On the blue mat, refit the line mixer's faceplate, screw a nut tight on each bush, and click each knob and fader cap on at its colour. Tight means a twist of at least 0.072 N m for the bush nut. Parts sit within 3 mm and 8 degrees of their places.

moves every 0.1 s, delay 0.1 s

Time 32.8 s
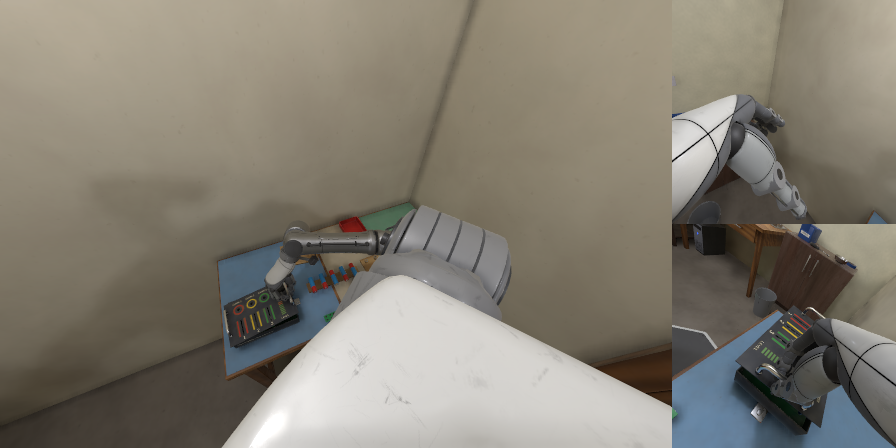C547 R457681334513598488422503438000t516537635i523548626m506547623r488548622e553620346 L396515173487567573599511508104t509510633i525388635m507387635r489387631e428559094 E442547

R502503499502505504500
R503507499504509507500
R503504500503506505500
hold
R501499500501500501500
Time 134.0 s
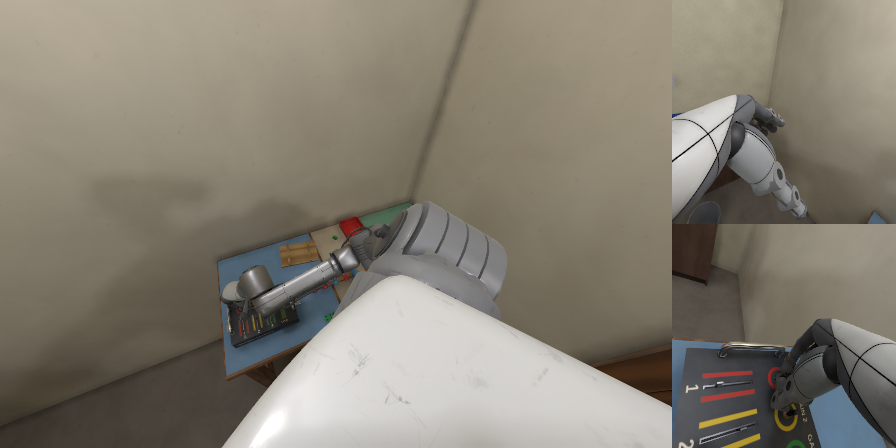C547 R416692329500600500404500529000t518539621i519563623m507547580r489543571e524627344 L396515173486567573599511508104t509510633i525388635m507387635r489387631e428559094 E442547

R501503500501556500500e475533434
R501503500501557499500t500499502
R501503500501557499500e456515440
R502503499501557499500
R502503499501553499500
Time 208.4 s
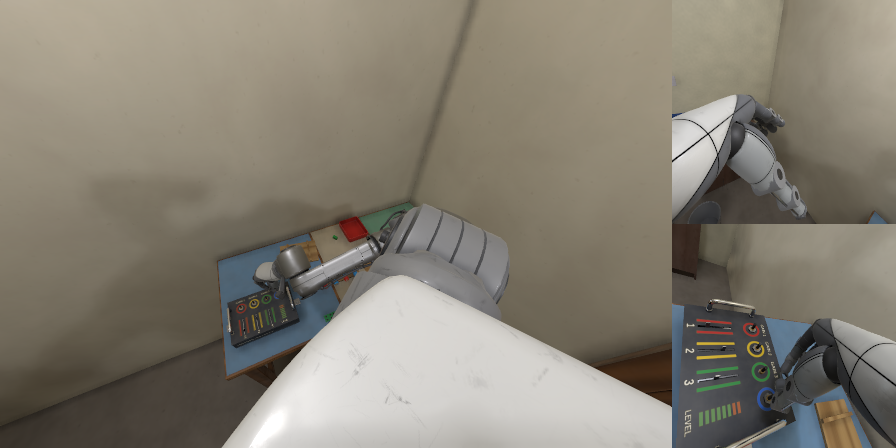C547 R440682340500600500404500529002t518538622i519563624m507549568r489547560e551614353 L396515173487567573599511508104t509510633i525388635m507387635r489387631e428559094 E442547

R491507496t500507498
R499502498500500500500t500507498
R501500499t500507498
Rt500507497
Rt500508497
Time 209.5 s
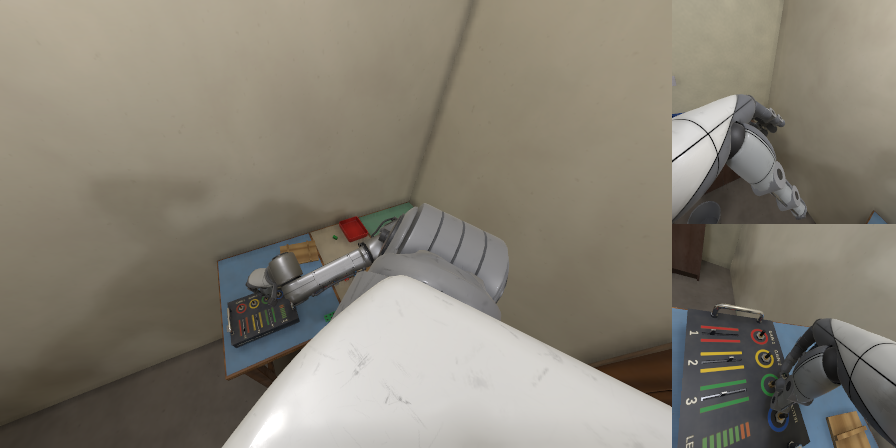C547 R436686338500600500404500527002t518538622i519563624m507549568r489547560e545619350 L396515173487567573599511508104t509510633i525388635m507387635r489387631e428559094 E442547

Rt500507498
Rt500507498
Rt500507498
Rt500507497
R501501500t500507497
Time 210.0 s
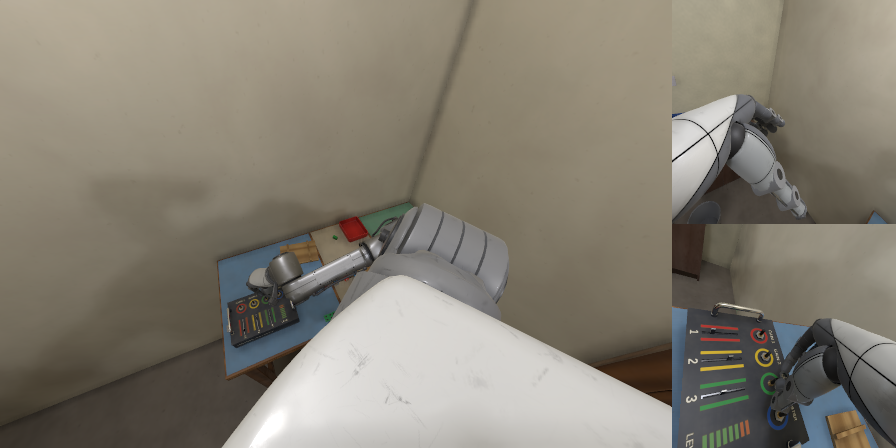C547 R436686338500600500404500527002t518538623i519563624m507549568r489547560e546619350 L396515173487567573599511508104t509510633i525388635m507387635r489387631e428559094 E442547

R501505500t500507498
R501507499t500507498
R501507499t500507498
R501508500t500507498
R501510500t500507498
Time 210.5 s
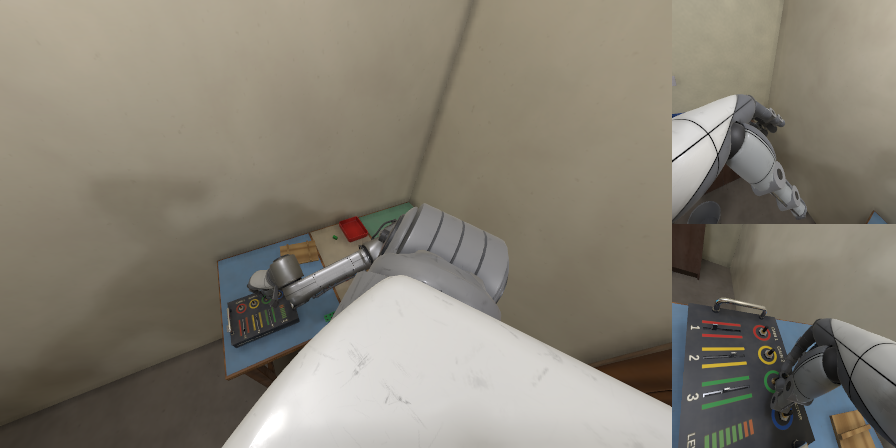C547 R436689338500600500404500527002t518538622i519563624m507549568r489547560e546620349 L396515173487567573599511508104t509510633i525388635m507387635r489387631e428559094 E442547

R501510500t500507498
R501507500t500507498
R501504500t500507498
Rt499507498
Rt499508497
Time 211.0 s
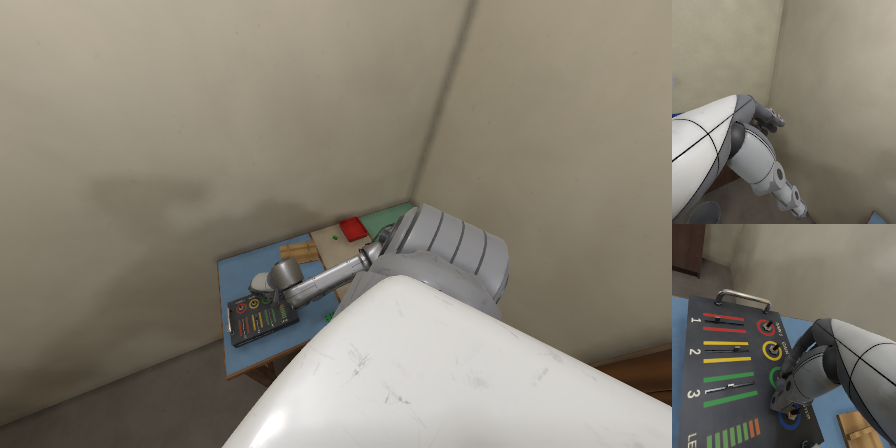C547 R436693338500600500404500527002t518538623i519563624m507549568r489547560e545622347 L396515173487567573599511508104t509510633i525388635m507387635r489387631e428559094 E442547

Rt499508497
Rt499508497
Rt500504499i501497499
Rt500500501i500499500
Rt500499500i500501500
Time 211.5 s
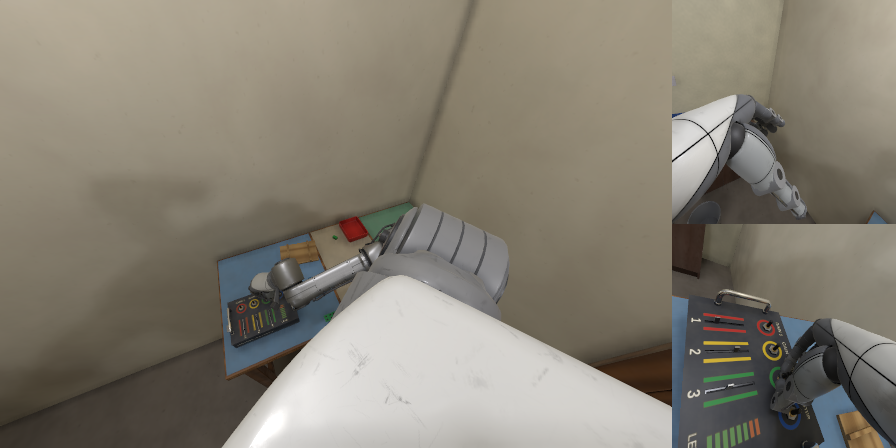C547 R436693338500600500404500527002t517537623i519563623m507549568r489547560e545622347 L396515173487567573599511508104t509510633i525388635m506387635r489387631e428559094 E442547

R501501500
Rt500499500i500501500
Rt500499500i500502500
Rt499497500i499504500
Rt499496500i499504500
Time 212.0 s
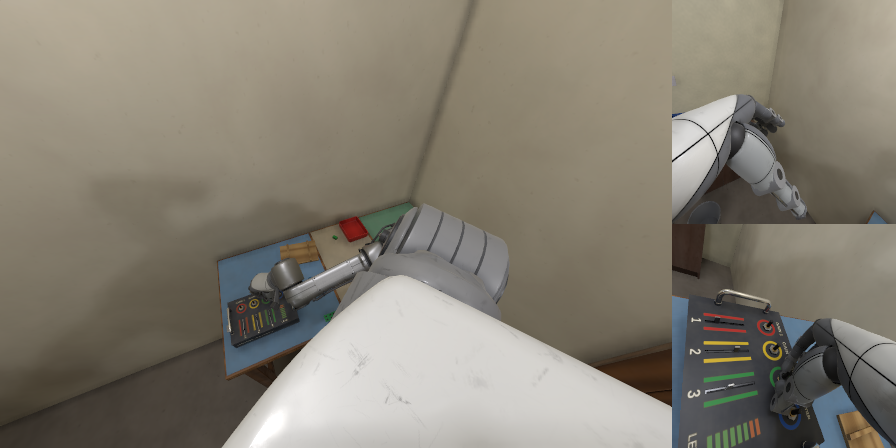C547 R436693338500600500404500527005t517536622i519564623m507549568r489547560e545622347 L396515173487567573599511508104t509510633i525388635m507387635r489387631e428559094 E442547

Ri499504501
hold
R501497501
R501492501t500502500i500500501m499498512r500497511
R500491501t501506499i501495499m499498509r500497508
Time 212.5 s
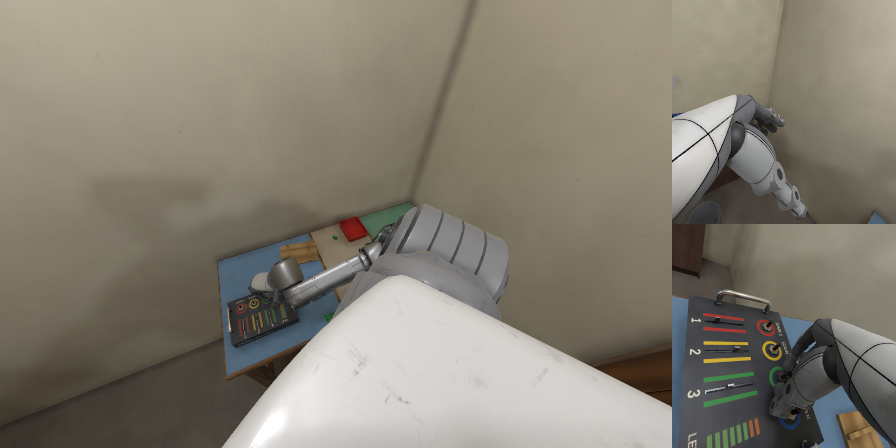C547 R436692338500600500404500527010t517532622i518569624m507548568r489547561e545622347 L396515173487567573599511508104t509510633i525388635m506387635r489387631e428559094 E442547

Ri501494498m500500502r500499502
R501498500t500499500i500501500m500500502r500500503
hold
Rm500500502
Rt500503501i500496501m500501503
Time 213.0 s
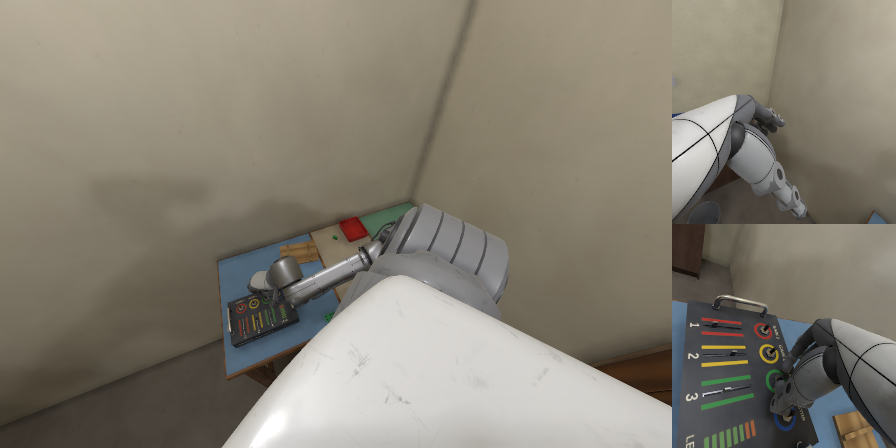C547 R436690338500600500404500527006t517535622i519567623m507546578r489544571e545621348 L396515173487567573599511508104t509510633i525388635m507387635r489387631e428559094 E442547

hold
Rt500501500i500498500
Rt501504499i501496498m500500499
Rt500502500i500498500m500500501
Ri500499500m500500501
R501502500m500500501
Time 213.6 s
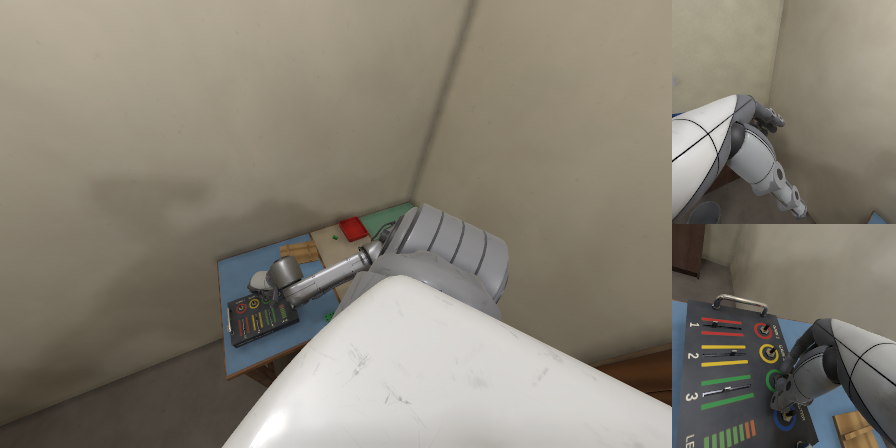C547 R436690338500600500404500527000t518539622i519562623m507547579r489544571e545621348 L396515173487567573599511508104t509510633i525388635m507387635r489387631e428559094 E442547

R501506500
R501506500500512500500e499513485
R501504500499534500500e497533459
R501504500500550500500e488545438
R502503499501556500500e476544431
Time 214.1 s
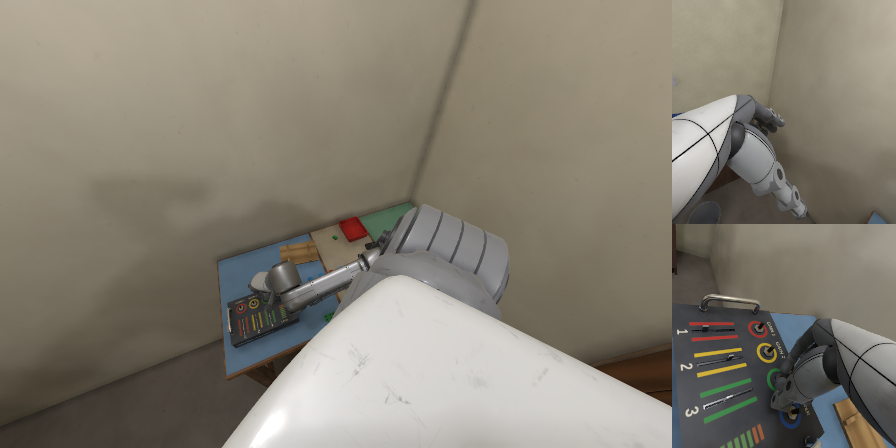C547 R436691338500600499412500548000t518539621i519563624m507547580r489544571e544627340 L396515173486567573599511508104t509510633i525388635m507387635r489387631e428559094 E442547

R501503499501556500500
R501503499500556499500e455527438
R501503499500556499500t500499502
R501503500501556499500e442510452
R501501499501543498500
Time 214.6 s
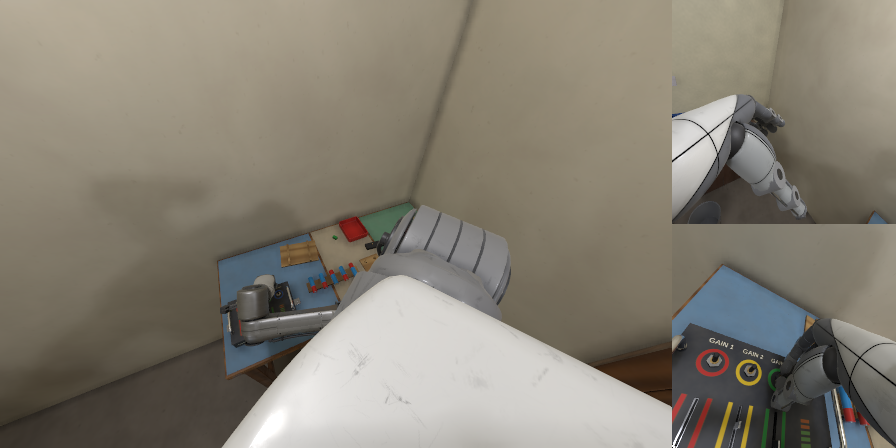C547 R436692338498600499498501600000t518540621i519563624m507547580r489544571e526644307 L396515173486567573599511508104t509510633i525388635m507387635r489387631e428559095 E442547

R501497499501521498500t500498502
R501496501501493499500
R501497502501467500500e533498526
R503498501500451500500t500500499
R503499500500445500500t500501499e553486550
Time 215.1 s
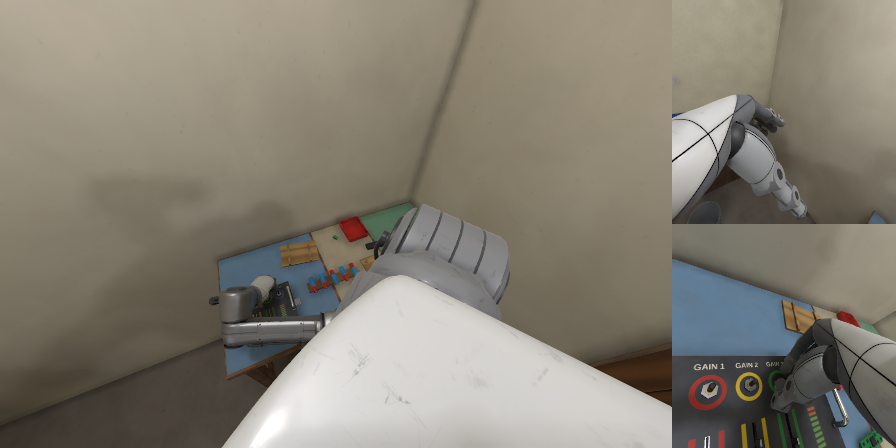C547 R437691338499600500514500599001t518538623i519563624m507547580r489544571e522645303 L397515173487567573599511508104t509510633i525388635m506387635r489387631e429558094 E443547

R501499501500444501500
R500499501499443501500e542470562
R500499500499444501500
R501499500499444501500e520452569
R502500501499457501500
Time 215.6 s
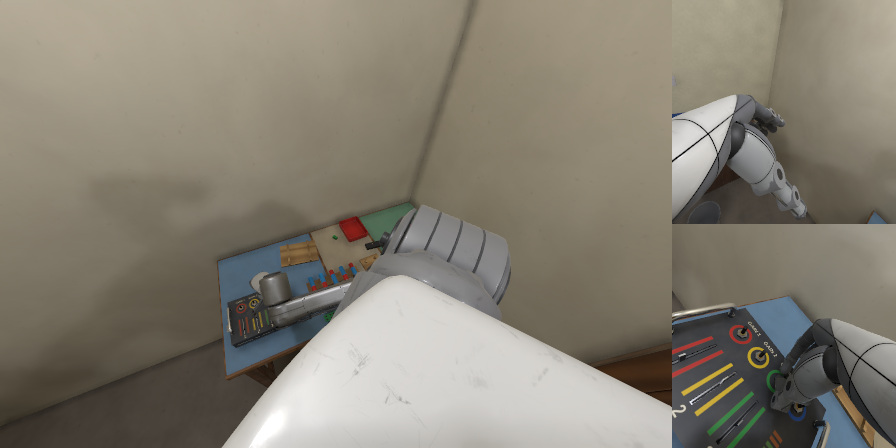C547 R436691338501600501422500562000t518539622i519563624m507547580r489544571e543632333 L396515173487567573599511508104t509510633i525388635m507387635r489387631e428559094 E442547

R502504502498479501500
R501505500498506501500
R501504499499534501500
R502503499500550500500e488546435
R502503499500556500500
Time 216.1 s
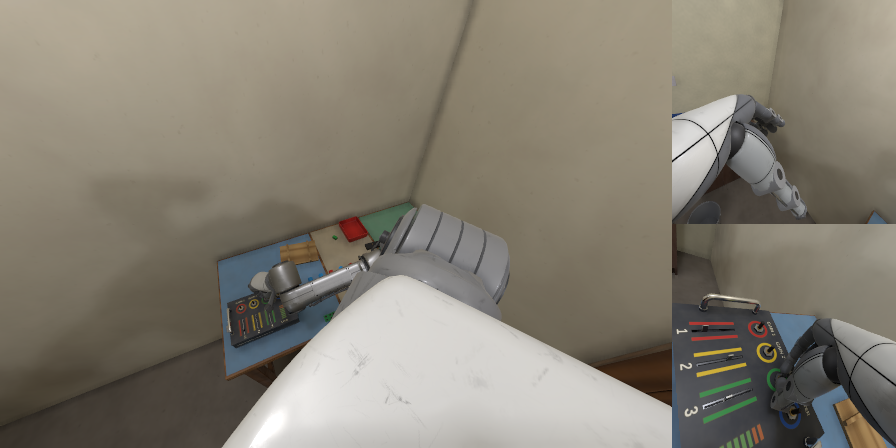C547 R436692338499600499412500548000t518539621i519563624m507547580r489544571e545629338 L396515173486567573599511508104t509510633i525388635m507387635r489387631e428559094 E442547

R501503499500556500500t500498501e463534434
R501503499501556499500t500501500i501496498m500500499r500500499
R501503499501557498500t500503500i501495498m500500496r500500497e445517446
R501502499501557499500t500503500
R501500499501543499500m500500496r500500497
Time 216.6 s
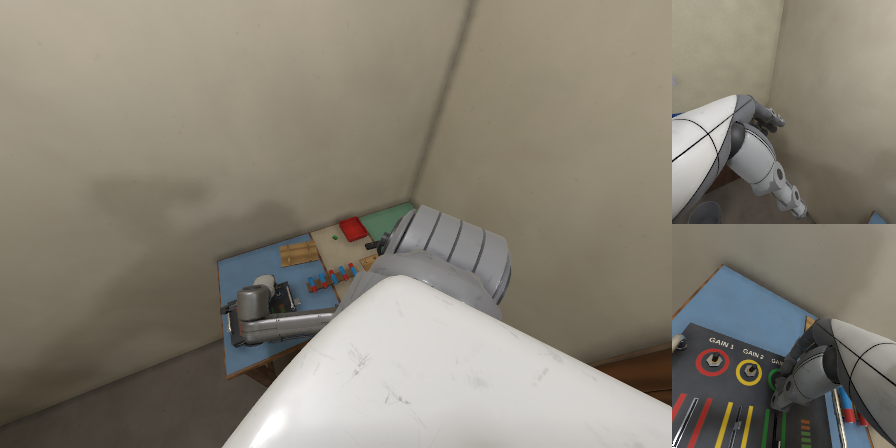C547 R436692338499600499498501600000t518539621i520562623m507547579r489544570e526645306 L396515173486567573599511508104t509510633i525388635m507387635r489387631e428559095 E442547

R501496499500521498500t500503500m500500497r500500497
R501495500500494499500t500504499i500495498m500500497r500500497
R501496501501466500500t500499501i500501500m500501504r500499505e534499526
R503498501501450500500t499497501i499503501m500502504e552494543
R503499501500456500500m500501504
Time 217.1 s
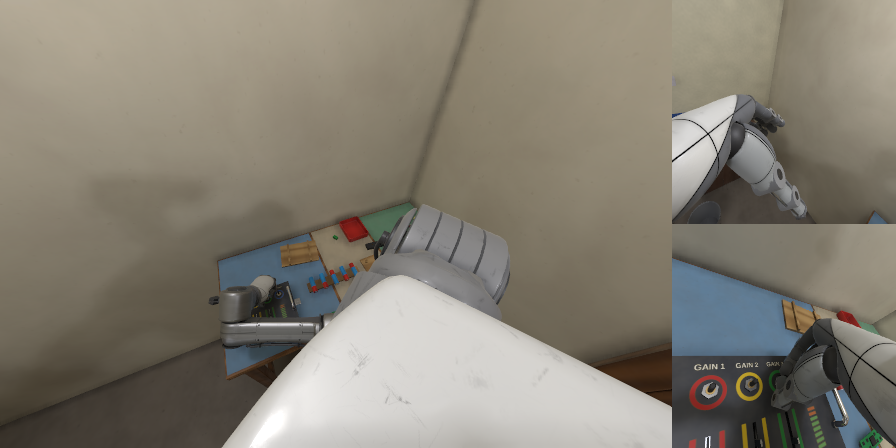C547 R437691338500600500513500599000t518541621i519560623m507547575r489543567e521645301 L397515173487567573599511508104t509510633i525388635m506387635r489387631e429558094 E443547

R502500501499477501500m500500502
R500499500
Rt500501500
Rm500499501
hold
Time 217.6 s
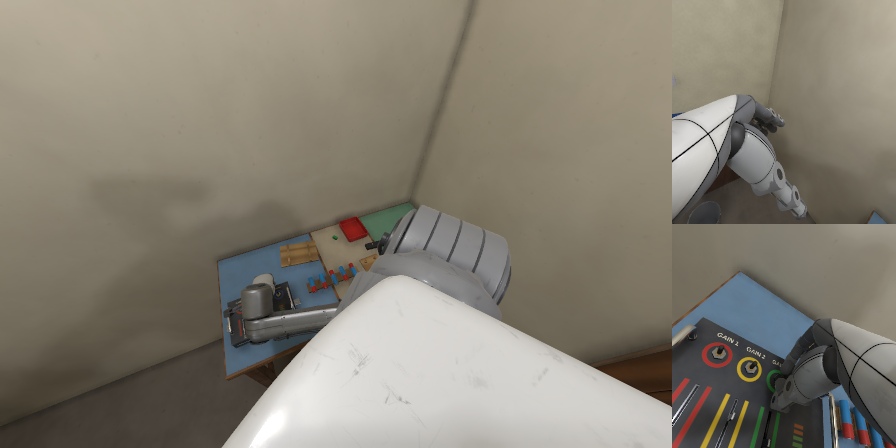C547 R436691338500600500473500596001t518538622i519563624m507548579r489543572e532643311 L396515173487567573599511508104t509510633i525388635m507387635r489387631e428559094 E442547

hold
R502500501
hold
hold
R501499500500494500500
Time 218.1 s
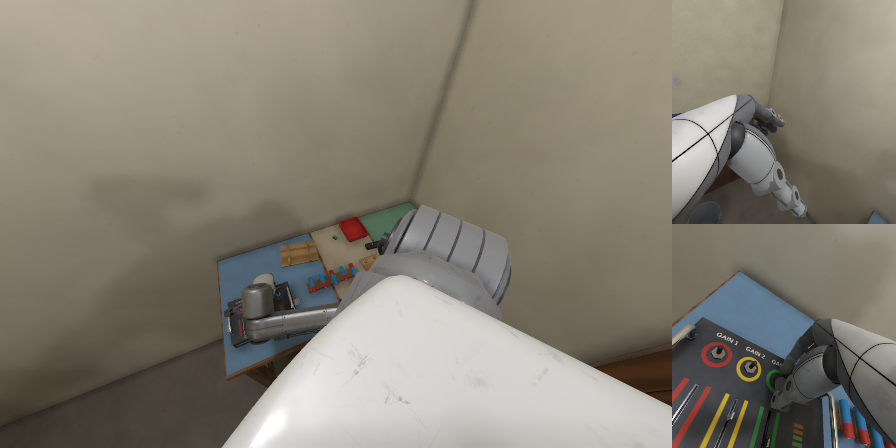C547 R436691338499600500473500596000t518539622i519563624m507547580r489543572e532643311 L396515173486567573599511508104t509510633i525388635m507387635r489387631e428559094 E442547

R501499500500487500500
R502500500500485500500
R502500500500485500500
R501499501500485500500
R501500500500483500500e512490521
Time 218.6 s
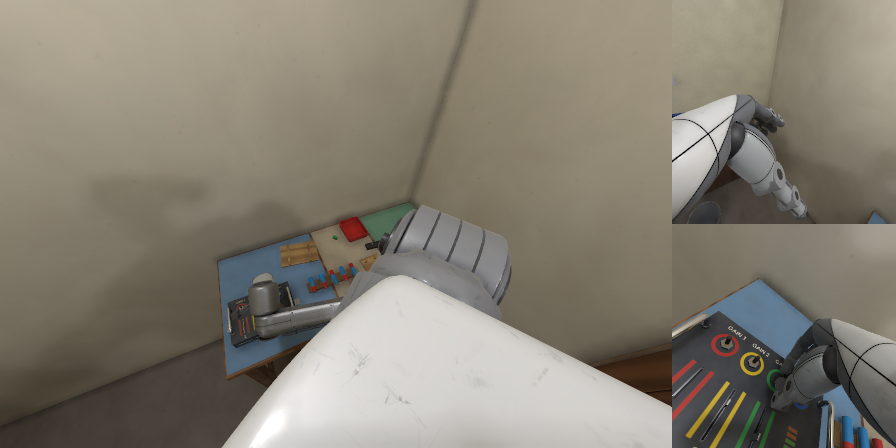C547 R436690337500600500454500589000t518539622i519563624m507547580r489543572e537641317 L396515173487567573599511508104t509510633i525388635m507387635r489387631e428559094 E442547

R501500500500472500500
R501499501499461501500
R501499501499456501500e517464556
R501499501499458501500
R501503502499474500500
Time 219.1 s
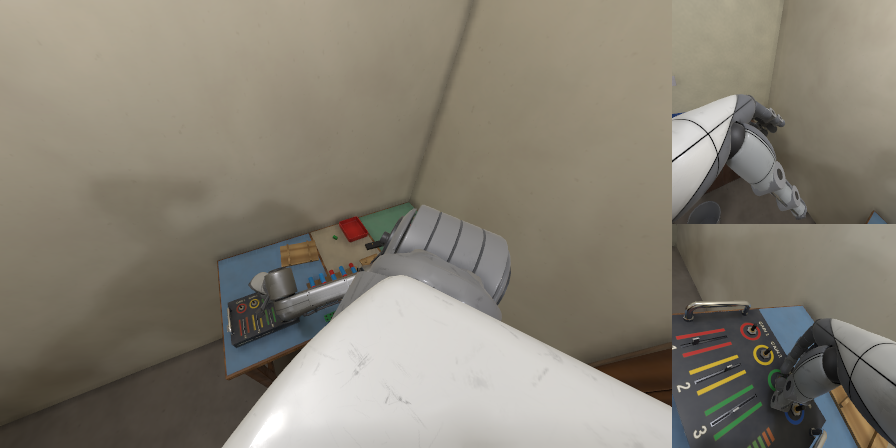C547 R436691337500600501413500549000t518539622i519563624m507547580r489543572e545629337 L396515173487567573599511508104t509510633i525388635m507387635r489387631e428559094 E442547

R501505501499494500500
R501504499499521501500
R501504499499544501500e493541442
R502503499500555500500e480544431
R502503499501556499500t500499502
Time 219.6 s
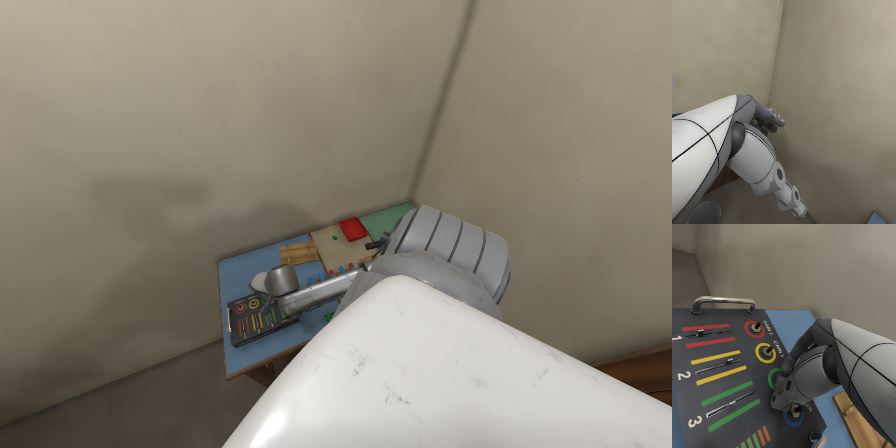C547 R436692338500600499418500557000t518540621i519563624m507547580r489543572e544632333 L396515173486567573599511508104t509510633i525388635m507387635r489387631e428559094 E442547

R501503500501557499500
R501503500501557499500e449520442
R501503499501556499500t499498502
R501502499501553499500
R502499499501533499500
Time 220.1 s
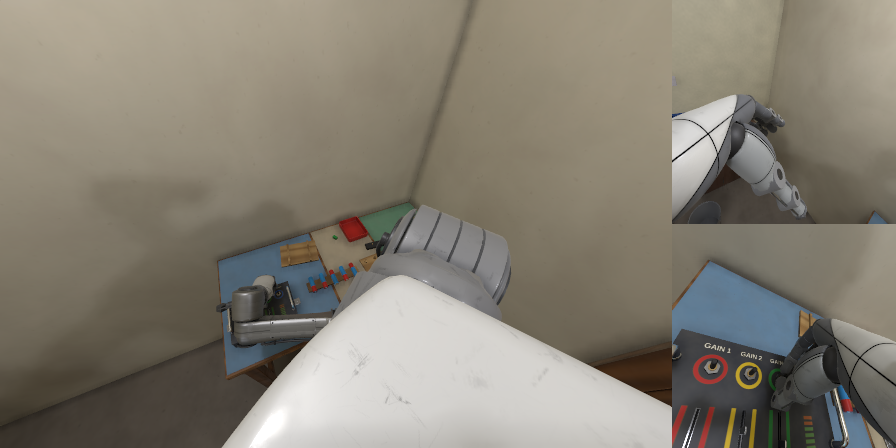C547 R436692338499600499507501600000t518540621i519563624m507547580r489543572e522645302 L396515173486567573599511508104t509510633i525388635m507387635r489387631e428559095 E442547

R502496499501509499500t499498503
R502496501501480499500e520500517
R502497501501457499500t500499500i500499500e544498536
R503499501500447500500t500501498
R502500501499444500500e552485551
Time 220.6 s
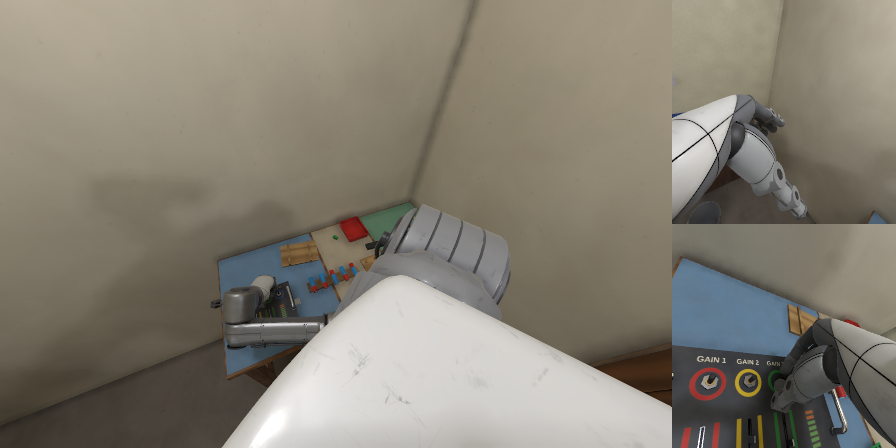C547 R437690338501600501504499600001t517538624i519563624m507547580r489543572e524645302 L397515173487567573599511508104t509510633i525388635m506387635r489387631e429558094 E443547

R500499501499444501500
R500499500499445501500e539468564
R501499500499444501500
R501500501498448501500
R502502501498468501500
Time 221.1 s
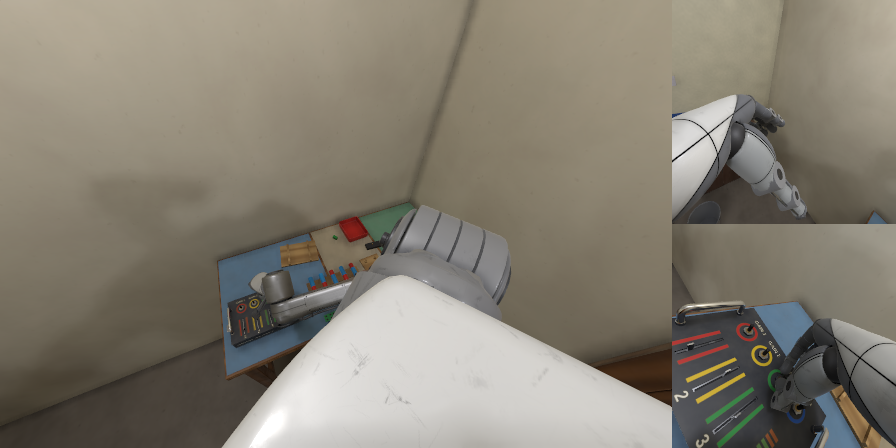C547 R436691337501600502415500553000t518539622i519563624m507547580r489543572e545632334 L396515173487567573599511508104t509510633i525388635m507387635r489387631e428559094 E442547

R502504501498493501500
R501504500499521501500e499520473
R501503500500544501500e491539443
R501503499500554500500
R501503499500557500500
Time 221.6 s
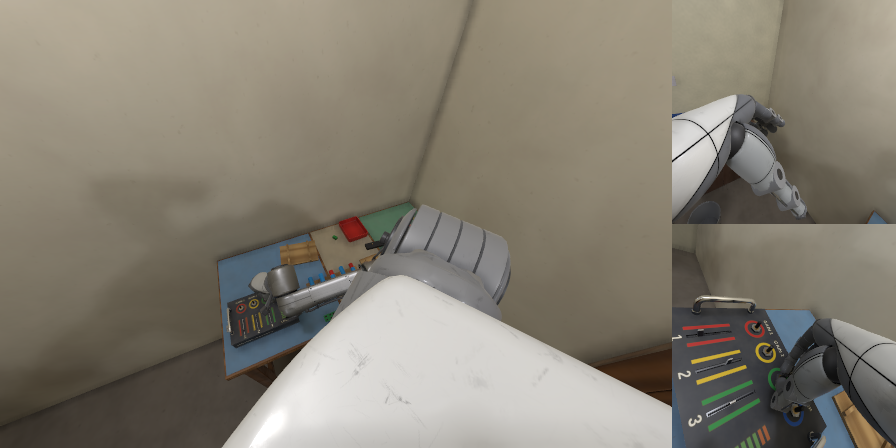C547 R436692338500600500417500557000t518539621i519563624m507547580r489543572e544633332 L396515173486567573599511508104t509510633i525388635m507387635r489387631e428559094 E442547

R501503500501556499500t500500502e457527436
R502503499501556499500e450516454
R502503499501556499500e445508466
R501502500501553499500
R501499500501533499500
